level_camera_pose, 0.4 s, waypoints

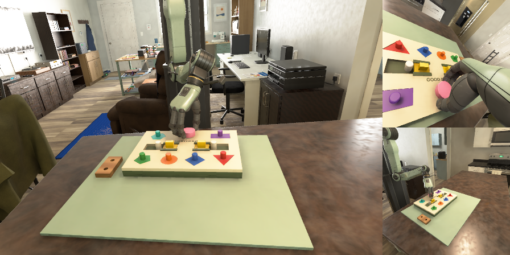R -35 359 773, 0 100 1, -70 1 -71, 52, tips 20 20 149, 31 92 150, 8 91 150, -14 52 68. Base. Camera 426, -3 41 91, 100 7 0
R491590443500600501430501429052t500500500i500500500m500500500r500500500 B500500500

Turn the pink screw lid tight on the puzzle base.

R491590443500600500474500404057t499498500i500502500m500502500r501498508
